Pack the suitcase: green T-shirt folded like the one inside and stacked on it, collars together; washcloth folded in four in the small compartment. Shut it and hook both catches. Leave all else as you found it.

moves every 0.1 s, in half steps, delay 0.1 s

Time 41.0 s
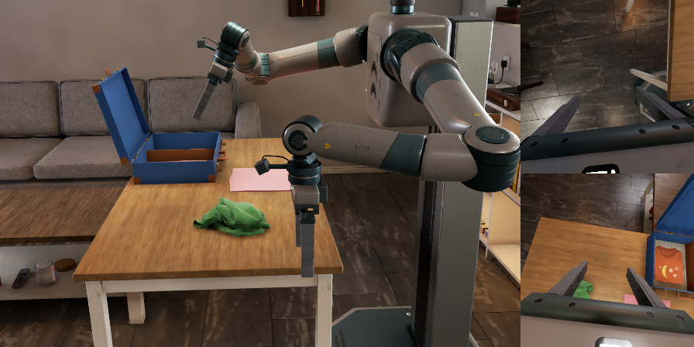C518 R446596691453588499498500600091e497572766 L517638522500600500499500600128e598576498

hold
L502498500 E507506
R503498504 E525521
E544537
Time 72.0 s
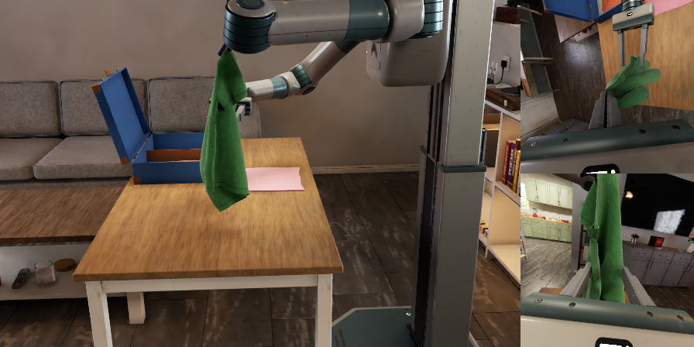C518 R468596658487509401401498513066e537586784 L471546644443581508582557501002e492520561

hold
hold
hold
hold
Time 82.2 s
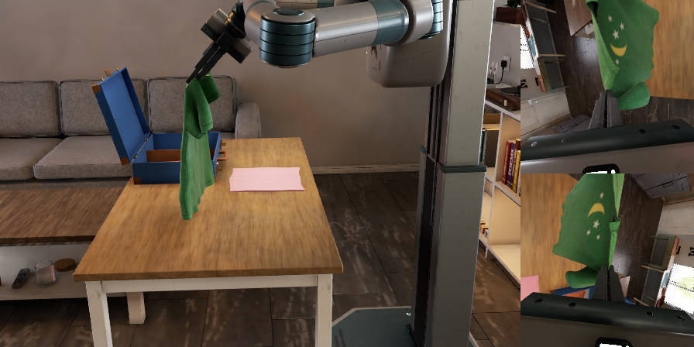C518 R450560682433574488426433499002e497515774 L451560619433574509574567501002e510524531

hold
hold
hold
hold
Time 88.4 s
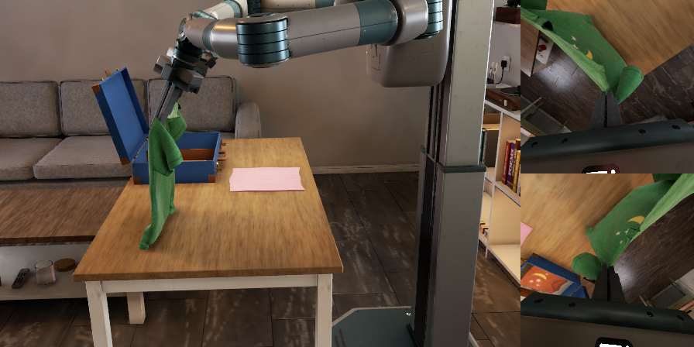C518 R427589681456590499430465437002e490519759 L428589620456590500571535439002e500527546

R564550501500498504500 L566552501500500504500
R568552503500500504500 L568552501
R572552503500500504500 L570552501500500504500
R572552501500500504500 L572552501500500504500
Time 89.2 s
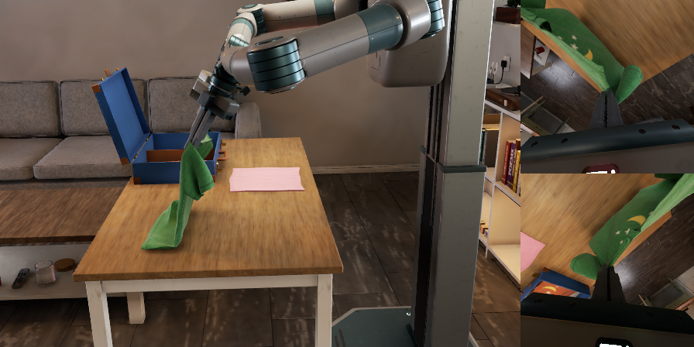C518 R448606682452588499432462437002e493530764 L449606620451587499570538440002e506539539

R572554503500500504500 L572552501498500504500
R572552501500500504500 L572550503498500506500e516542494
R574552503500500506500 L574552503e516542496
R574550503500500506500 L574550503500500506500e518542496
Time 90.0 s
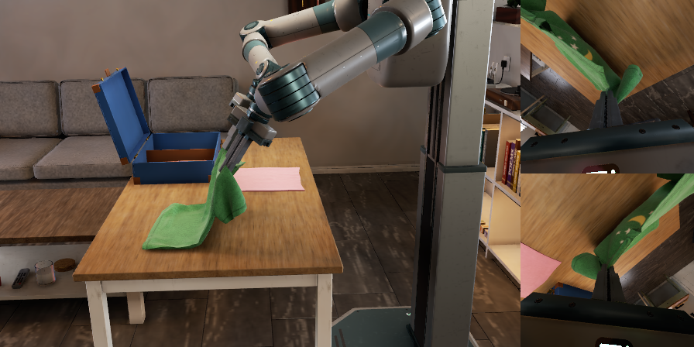C518 R470623682447585499434458437002e496546764 L471623620447585499568542439002e512553537

R576550503500500506500 L574550501
R576550503 L576550503500500506500
R574548503500500506500 L574550501
R570546503 L572546503500500506500
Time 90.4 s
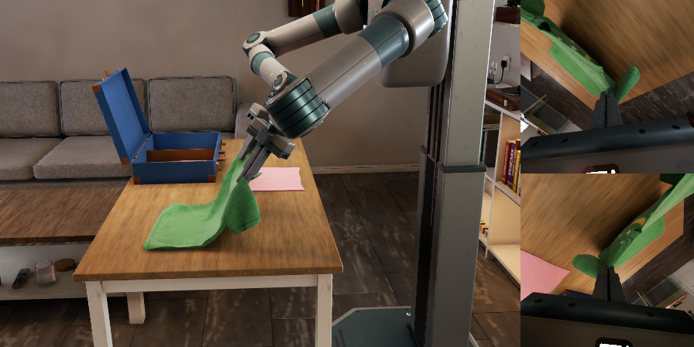C518 R481631682445583499435456437002e499556763 L483631620445583499566544439002e516561537

R552534503500500504500 L552532501
R532518500e506520490
L514506500
hold
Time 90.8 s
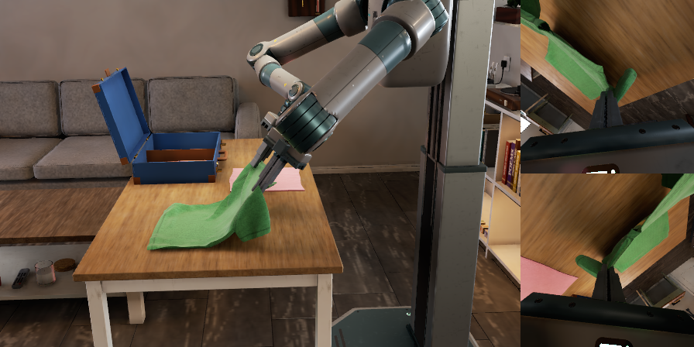C518 R490637682443582499436455438002e502564761 L492637621442582499565545439002e520569538

hold
hold
hold
hold
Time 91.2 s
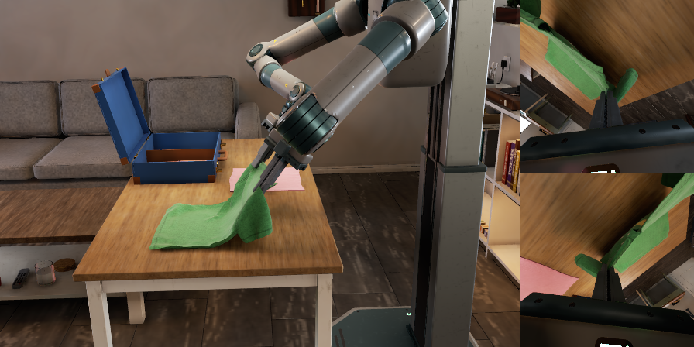C518 R491638682443582499436455437002e501563760 L492637621443582499565545439002e520569538

hold
R502498500
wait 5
R522504500498502502500 L520506500502496502500
R542512501496506504500 L540512501504494504500
R558518501494508506500 L558520501506492506500e524540506
R562520503494510508500 L564520501506490508500
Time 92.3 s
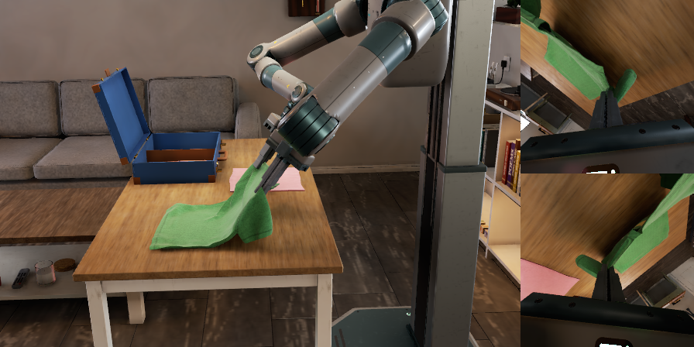C518 R493638682443582499436454439002e502566760 L494638621442582499566546441002e522571538

R564522503494510508500 L566522503506490508500
R564524503492512508500 L564524503508490506500
R558530499490512508500 L556530507510488508500
R552536497488514508500 L550536511512486508500
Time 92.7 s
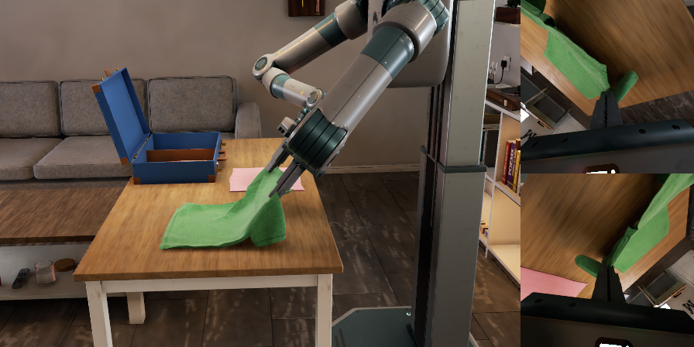C518 R503642682439579499435449444002e507575758 L504642621439579499567551446002e526578540

R544542495488516508500e538554487 L546540513512484508500
R542544495486516508500e540552487 L542544515512484508500
R540546495486516510500e540552489 L542544517514484508500
R540544495486516510500 L540546515514484510500
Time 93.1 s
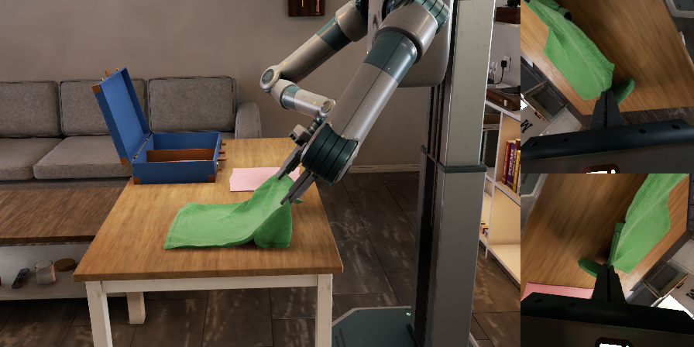C518 R510648682436577499433443453002e513584756 L511648622436577499569557455002e533587542

R536546499484518508500 L536546507516482510500
R530546502482518508500e560550515 L530546498518482510500
R524546506480520508500e574550527 L524546490520480508500
R522546508480520510500e574548529 L522546486520480508500
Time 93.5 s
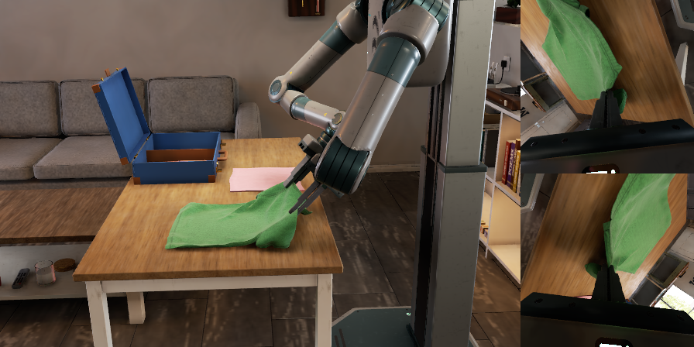C518 R516656681433574499431437464002e521593755 L517655624432574499570564467002e541594544

R522546508478520510500e564540521 L522546486520480508500
R520544510480520508500 L520544486520480508500
R516532506484514506500 L516532490514486506500
R510518504
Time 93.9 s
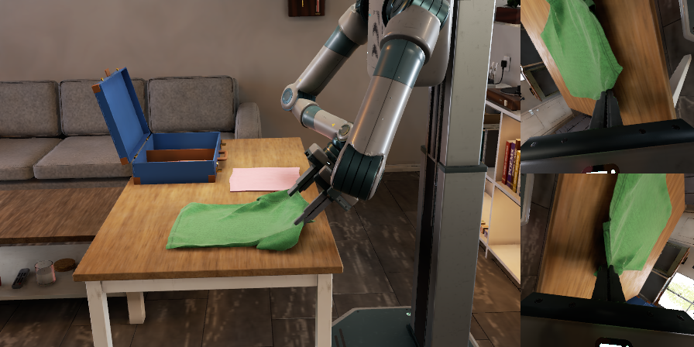C518 R519663682429570499431430480002e532600758 L520663622429571499569570481002e548597542

L504506498504496502500
hold
hold
hold
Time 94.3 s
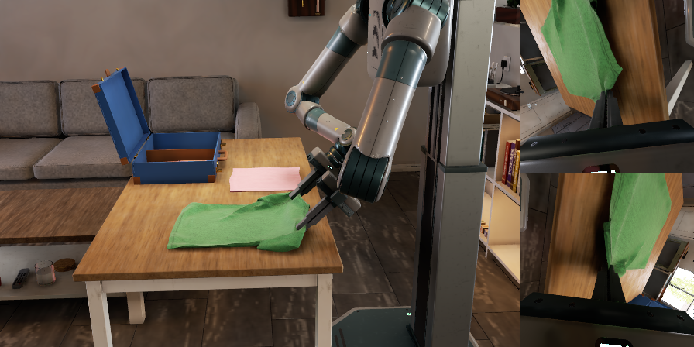C518 R520666683428569498432429485002e534601759 L521665621428569499569571487002e551598542

hold
R502498500500500500510 L502498500500500500510
R502498500500500500508 L502498500500500500508
hold
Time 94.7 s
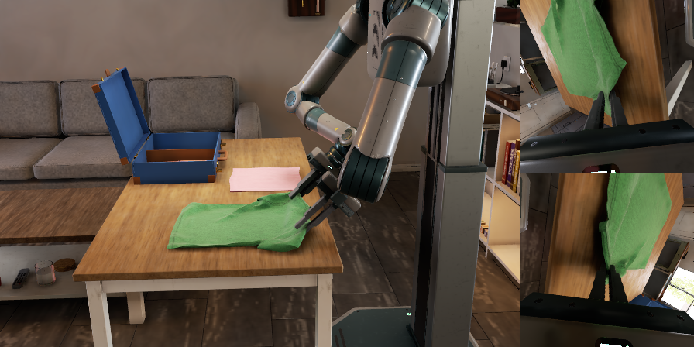C518 R520666683428569498432429485012e534601759 L521665621428569499569571487012e551598542

hold
R502500500500500500511 L502498500500500500511
hold
hold
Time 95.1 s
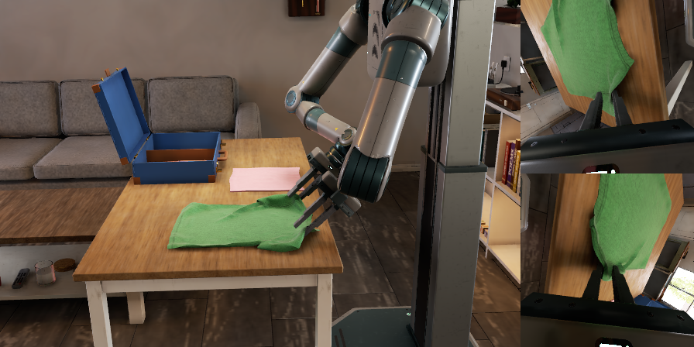C518 R520666683428569498432429485021e534601759 L521665621428569499569571487021e551598542

hold
R504496500500500500503 L504498502500500500503
R514490502e518510506 L514490500e498500502
R526480502500502500503e538518513 L526482500500500500503e502502500
R534474504e554524519 L536474499
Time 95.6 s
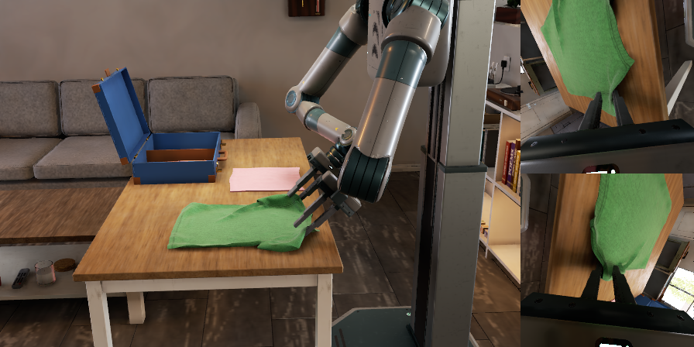C518 R520665683428570498431429485024e535602759 L521665621428570499569571487024e551598542

R538470505e562526521 L540470499
R540470505e566526521 L540470499
R540466505500500500507e566524521 L538466499500500500507
R526452510500500494500e560514531 L526452492500500494500
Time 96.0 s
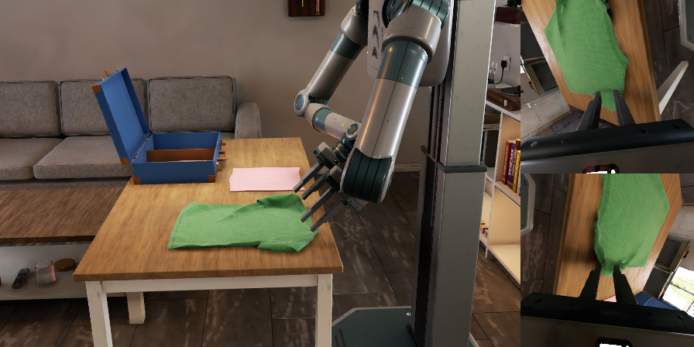C518 R526661683429570499431429485027e544606762 L527661621428570499569571487027e553599541

R512436518500500488505e537500537 L512436484500500486505
R500424524500500482500 L500424478500500482500
R494418526500500480505 L494422478500500480505
R492416526500500480500 L496440482500500484500
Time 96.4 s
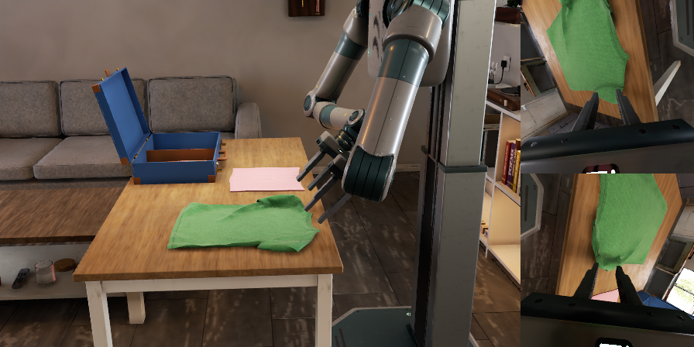C518 R529653685433574499427433485039e551607767 L530652619432574499573567487040e552596538

R494432520500500484500
hold
hold
L500496500
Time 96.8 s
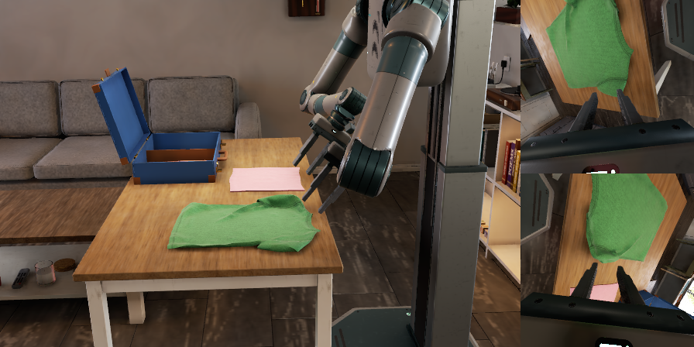C518 R527642689440580499421441485044e547603770 L529645616438578500578562487045e550593535

R502496500500500500500
hold
hold
R482504498496506494503 L476504498504492492500
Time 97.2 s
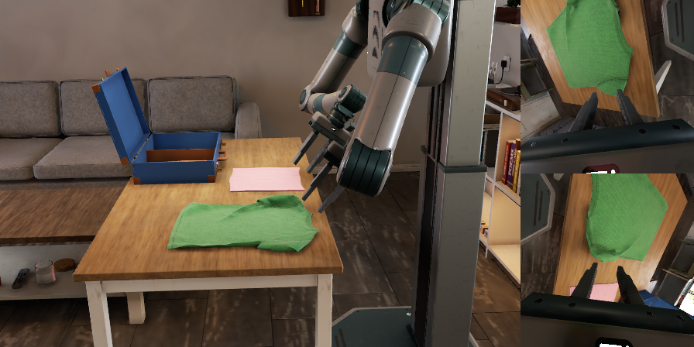C518 R527641689441581499420441485044e547603770 L529645616438578500578562487045e550592535

R462510491492514488505 L450510493508486484500
R444514489488518482500 L428514491512480478500e456454479
R440514485488520480500 L420512489514478476500
R448504483488522482500 L416500491514474478500
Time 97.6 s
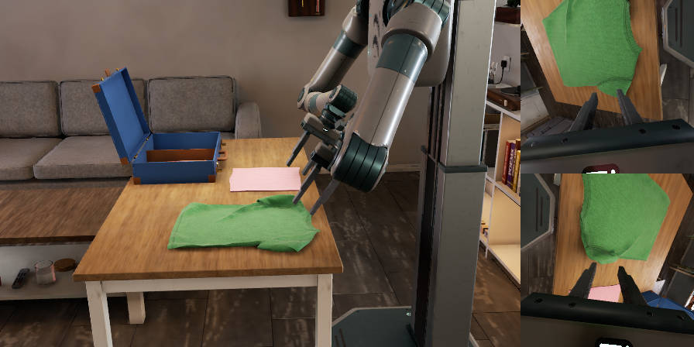C518 R521643688446584500416446493049e545602770 L521647615444583498583556495045e547589533

R462492479488524484500e474498478 L414486493516468480500
R472484478488524488500e476502472 L414474497518464482500
R474478478488524488500 L414470497518462484500
R474478478488524488500 L414468497516462484500
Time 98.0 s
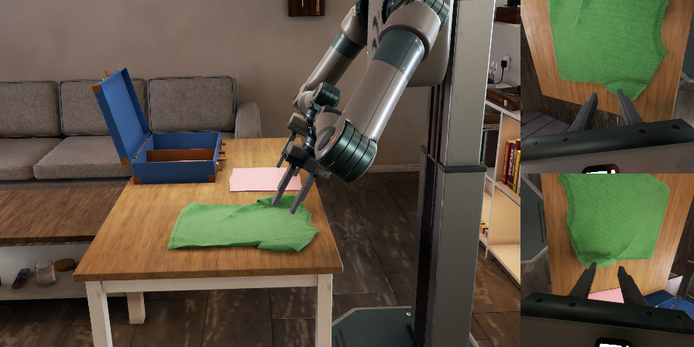C518 R515642684454589500412454507049e541602767 L508645614454589497588546514045e540582532

R474476476490524488500 L412468497516460486500
R476478476490524488500 L412468497516460486500
R476478476490524488500 L412466499518460486500
R476478476490524488500 L414468499518462486500
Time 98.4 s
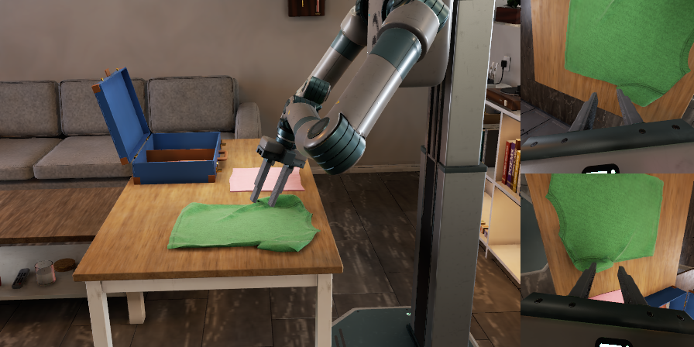C518 R510639681460592501410461521049e538603761 L493641613462593496586536537045e534578532

R476476478488524488500 L412466499516462486500e462474513
R476476476488524488500e470494468 L412468499516462486500e460474515
R478478476490526488500e456482471 L412468499516460486500
R485478462490528488500e431464465 L414472499514458486500
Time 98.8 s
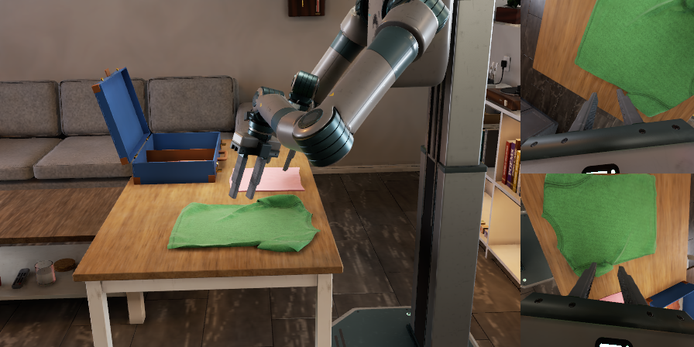C518 R506635677467594500412469535049e536604755 L479636613471596498578525557045e528574534

R491480450490532488500e417454455 L416474499512456486500
R499482440492534488500e415452445 L420478497510454486500
R501482434492536488500e425458437 L420480497508452486500
R503482432492536488500e437464433 L420482497508452486500
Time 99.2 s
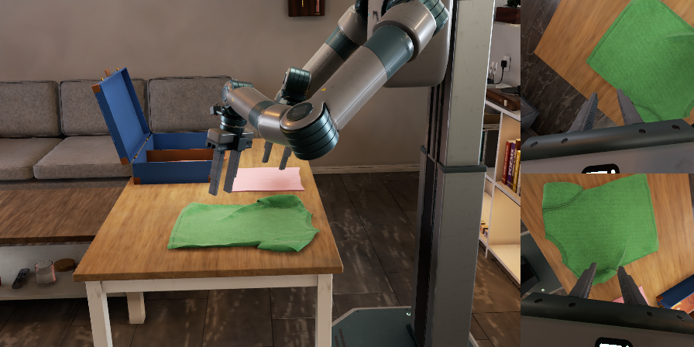C518 R505633669473596501417476551049e524598749 L466633613479598498563515576045e522572539

R505482432490538488500e449470433 L420480499506452488500
R505482432490538488500e457474433 L420480499506452488500
R505482432490538488500e465478433 L422480499506452488500
R503482430490536488500e473484432 L420480499508452486500
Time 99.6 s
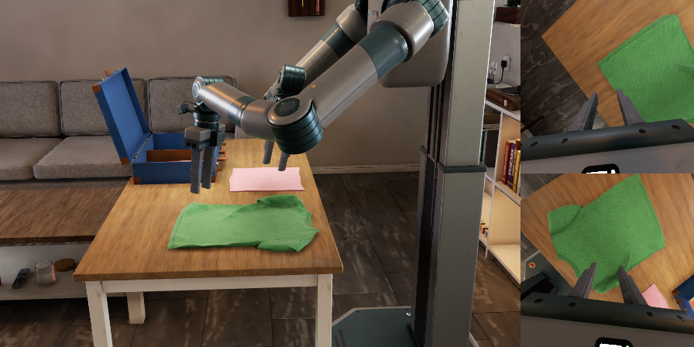C518 R505630658480598501429484568049e515593738 L453630612487599498542507590045e515570546

R503482428492536488500e477486430 L424482499508454488500
R505486418494538488500e477482416 L442484501506462490500
R507490406498542490500e475476400 L464488501506472494500
R510492394500544492500e470464390 L480492502506480496500
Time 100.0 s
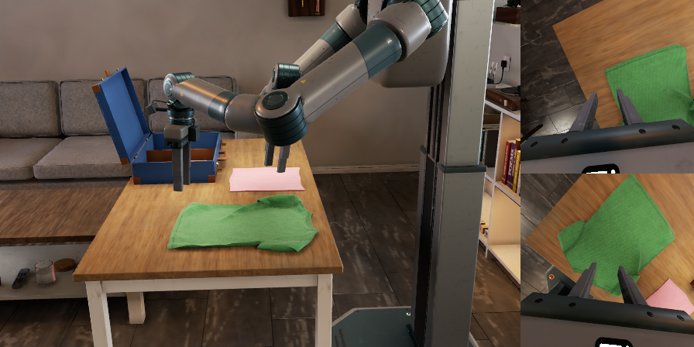C518 R505628646486599501443491582049e511591726 L441628612495600500520501598045e508568554

R510494388502544492500e468452386 L486494500506484496500
R510494386502544494500e468442388 L488494500504484496500
R510494388502544492500e472436390 L488494502504484496500
R510494390502544494500e476432392 L490494502504486496500
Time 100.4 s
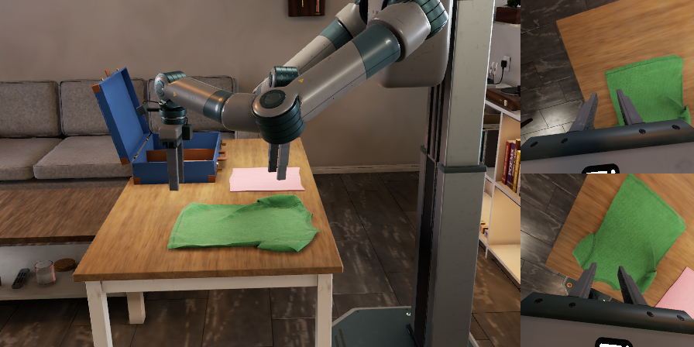C518 R506627628492599506465492593049e506584708 L439627611497600503510498599045e507568557

R510494390502544492500e482428392 L490494504506486498500
R510494388502544494500e488426392 L490494502506486498500
R510494392500542494500e493428398 L492494502506486498500
R507494422500532496500e497446426 L494496500504490498500
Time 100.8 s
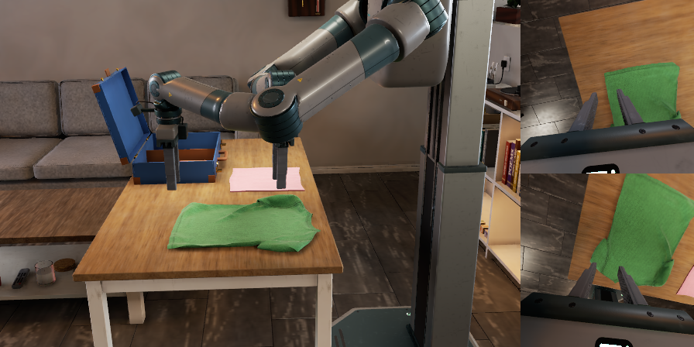C518 R507627610497600509488490599049e503573690 L436626612499600506502494600045e506567558

hold
hold
R502498498
hold
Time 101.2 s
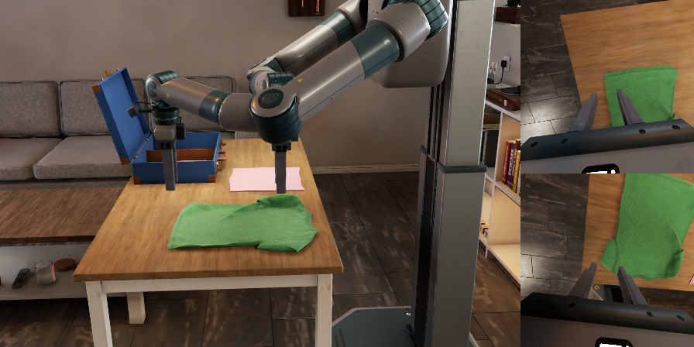C518 R508627603500600510498490600049e503567681 L436626611499600507499493600045e506567558

hold
hold
R504506500e500508500 L502506502e496508506
R502520502e500522500 L502520502e496522508
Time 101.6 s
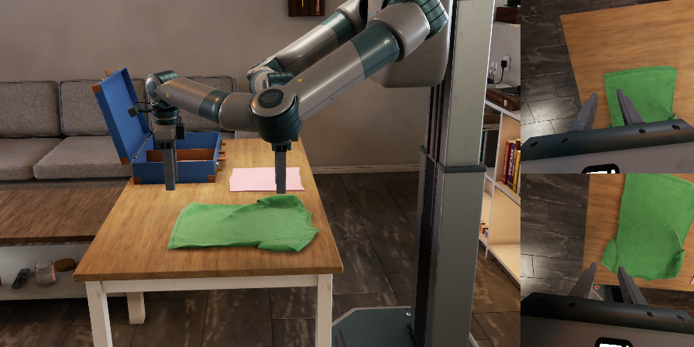C518 R508627602500600509498491600049e503567680 L436626611499600507499493600045e506567558

R502540502e500540502 L502540504e498540508
R502556502e502552502 L502556502e498554508
R502564502e502560502 L502564502e500560508
R502562502e502558502 L502562502e498558506
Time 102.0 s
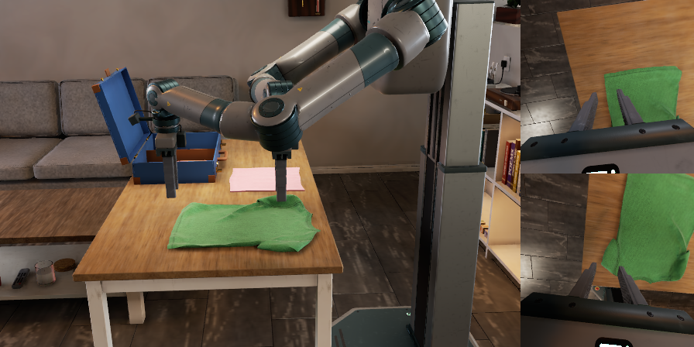C518 R508634602500600509498491600049e503572680 L436633612500600507499493600045e506572559

R502556502e500556502 L502556502e498554504
R502554502e500554500 L502552502e496554504
R502552502e498554500 L502550502e496554504
R502552502e498556500 L502552502e496556504
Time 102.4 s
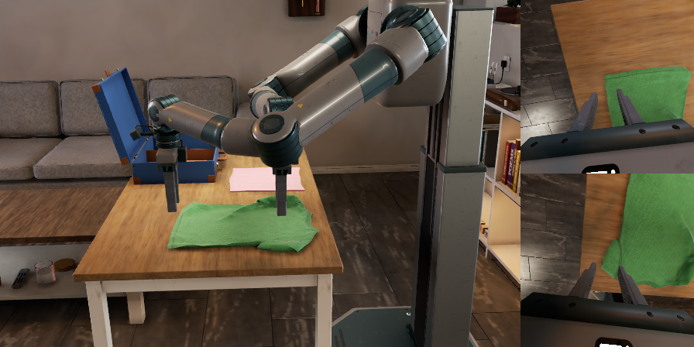C518 R508643602500600509498491600049e503581681 L436643612499600507499493600045e506581559

R502550502e498556500 L502550502e496556504
R502540502e496550500 L502540502e496550504
hold
hold
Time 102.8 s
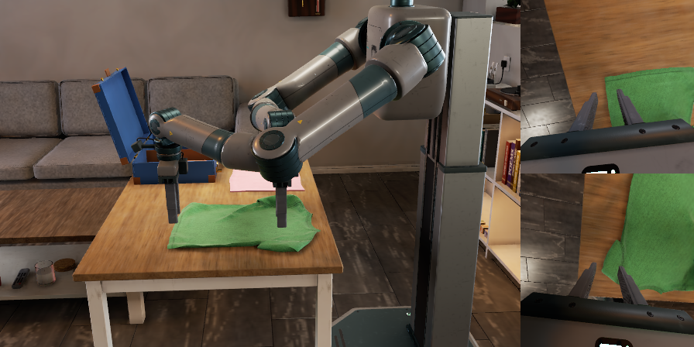C518 R508651602500600509498491600049e503590681 L436650612499600507499493600045e506590559

hold
L504500500
hold
hold
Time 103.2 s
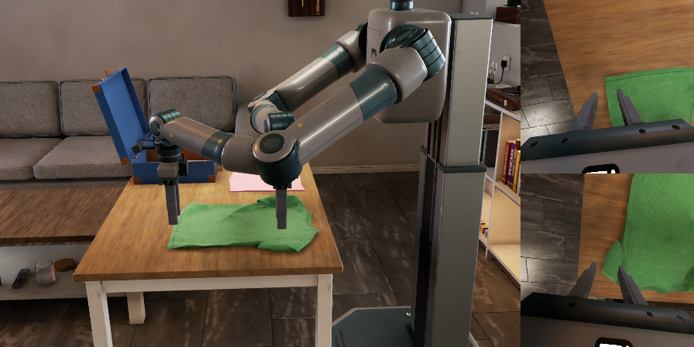C518 R508651602500600509498491600049e503591681 L436651612499600507499493600045e506592559

hold
R502522502e498498502 L502522504
R504544502e496496504 L502544504
R502562502498500500500e500506504 L504564506
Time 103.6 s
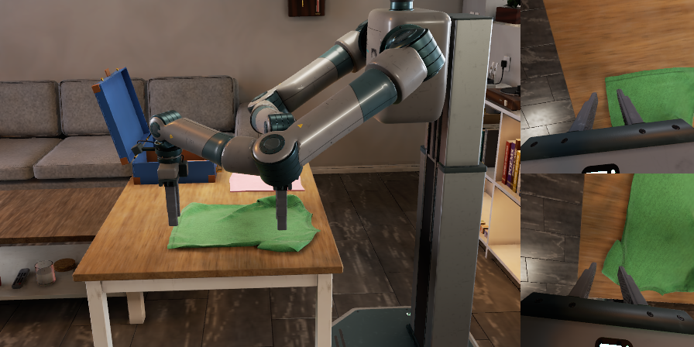C518 R508653602500600509498491600049e503591681 L436653612499600507499493600045e506592559

R502568502e506516506 L502570506500498500500
R504570502 L502572506
R504568502 L502570506
R504554502 L502554504498500500500
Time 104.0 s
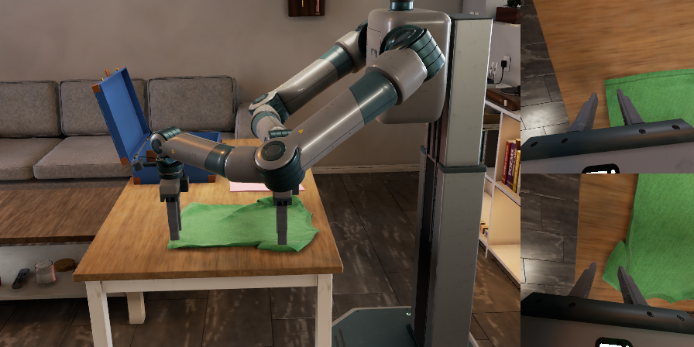C518 R508664602500600509498491600049e503593681 L436664612500600507498493600045e507597561

R504536502 L502536502
R502522502 L502522502
R502516502 L502516502
R502514502 L502514502
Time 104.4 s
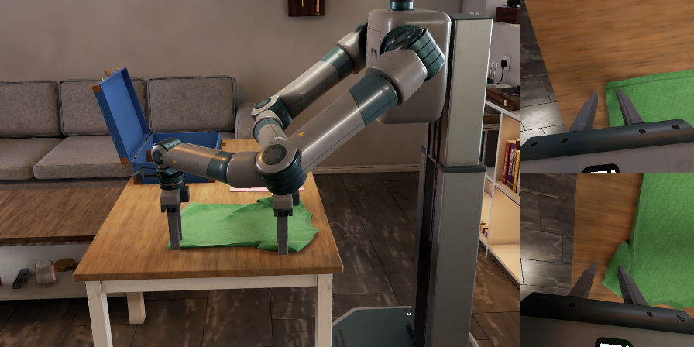C518 R508670603500600509498491600049e505597681 L436670612500600506498494600045e508599563

R502512502 L502514502
R502508502
hold
hold
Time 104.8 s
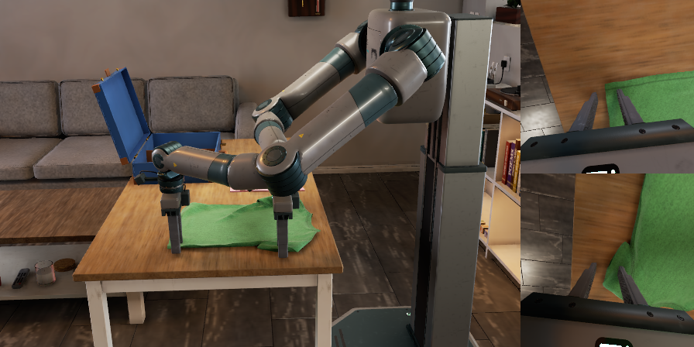C518 R508672603500600509498491600049e506598681 L436673613500600506498494600045e508600564

hold
R502504502 L502502502
R502508502 L502506502
L502506502
hold
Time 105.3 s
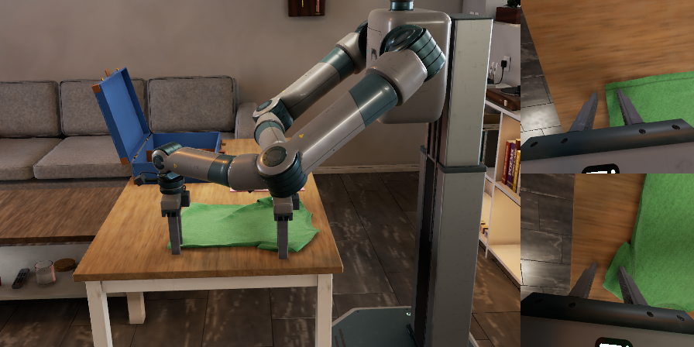C518 R508673603500600509498491600049e506598681 L436673613500600506498494600045e508601564

L502504500
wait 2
R500502504500500500492 L502504504502500500492
R500502508500500500484 L502504506502500500485
R500502510 L502502512
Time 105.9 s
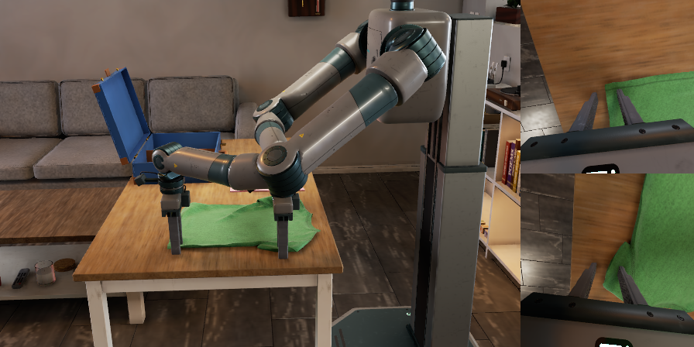C518 R508673603500600508498492600042e506598681 L436673612500600506498494600036e508601564

R502502512500500500491 L502502514500500500492
R502502514 L504502516
R502504514500500500492 L504502514500500500493
R500504514 L504502512
